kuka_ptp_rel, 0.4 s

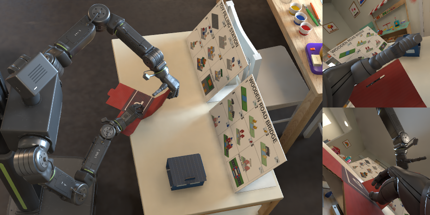R joints 21 4 -66 95 -54 -27 68, 448 206 22, 63 52 -58, 39 43 81, 14, tips 12 27 104, 20 54 105, 5 53 105, -8 34 55, -18 33 50. L joints 110 56 -115 100 97 -35 22, 576 190 155, 0 -24 -97, -90 42 -10, 18, tips 103 -2 27, 16 -31 94, 4 -34 92, -9 -32 90, -22 -36 83. Torso joints 599. Base. Camera 437 -871 1680, 6 55 -83, 100 0 7

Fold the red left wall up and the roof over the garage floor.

R: PTP_REL {A1 -0.11, A2 -0.02, A3 0.10, A4 -0.18, A5 -0.29, A6 0.20, A7 0.23}
R: GRIP(25.1)
R: SET_thumb({thumb_x 0.0, thumb_y -1.1, thumb_z 0.9})
L: PTP_REL {A1 6.22, A2 14.49, A3 -1.77, A4 14.45, A5 -3.34, A6 -5.12, A7 1.20}
L: GRIP(18.9)
L: SET_index({index_x 1.6, index_y -3.6, index_z 0.3})
SET_torso({t1 0.9})
